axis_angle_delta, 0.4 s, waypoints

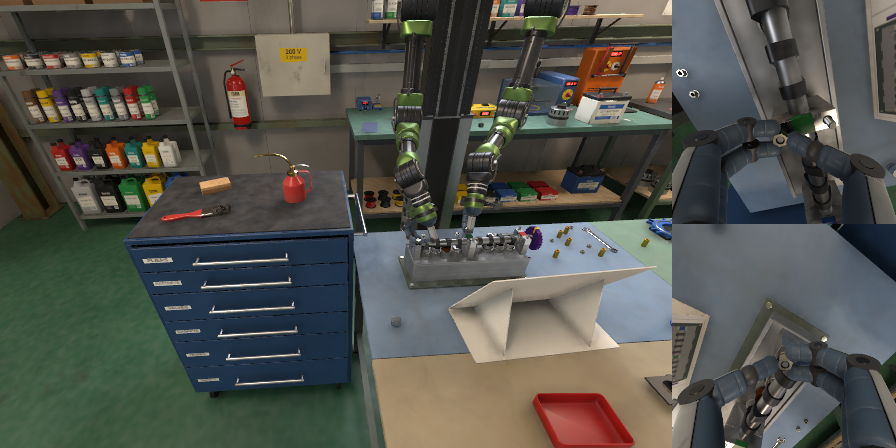R 535 -267 157, 0 0 -100, -81 -59 0, 7, tips 0 -14 130, 12 10 131, -12 10 131. L 487 -83 157, 0 0 -100, 93 -38 0, 4, tips 0 11 130, 12 -12 131, -12 -9 131. Base. Camera 1364 -581 802, -83 4 -56, 6 100 -2

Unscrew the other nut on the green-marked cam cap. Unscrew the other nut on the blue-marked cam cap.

right position: 0.1 0.2 0.1; rotation: 0.00 0.00 1.00 26.8; gripper: 0.0; thumb: 0.0 0.8 -0.5; index: 0.0 -0.6 -0.4; middle: 0.0 -0.6 -0.3
left position: 0.3 0.3 0.1; rotation: 0.00 0.01 1.00 29.6; gripper: 0.0; thumb: 0.0 -0.9 -0.6; index: 0.0 0.9 -0.4; middle: 0.0 0.6 -0.4
base: 0.0 0.0 0.0
